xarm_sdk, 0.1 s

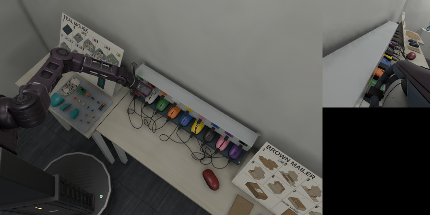R 298 -586 134, 27 -30 -92, -71 -70 3, 4, tips 12 27 91, 15 50 92, 5 36 54, -8 34 49, -16 29 49. Base. Camera -352 -513 1293, 43 -9 -90, -16 -99 2
arm.set_servo_cartesian([297.9, -586.3, 133.6, 178.4, -23.7, -44.7])
arm.set_gripper_position(41)
arm.move_thumb(12.4, 26.6, 90.7)
arm.move_index(15.1, 50.0, 92.1)
arm.move_middle(5.0, 36.2, 53.8)
arm.move_ring(-8.0, 33.7, 49.3)
arm.move_little(-15.6, 29.4, 48.7)
base.move(0.0, 0.0, 0.0)

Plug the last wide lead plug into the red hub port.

arm.set_servo_cartesian([302.0, -590.6, 134.1, 178.4, -23.8, -44.6])
arm.set_gripper_position(0)
arm.move_thumb(18.1, 49.5, 74.8)
arm.move_index(20.2, 28.2, 74.7)
arm.move_ring(-8.2, 33.8, 48.8)
arm.move_little(-14.8, 29.4, 48.9)
base.move(0.1, 0.1, 0.0)
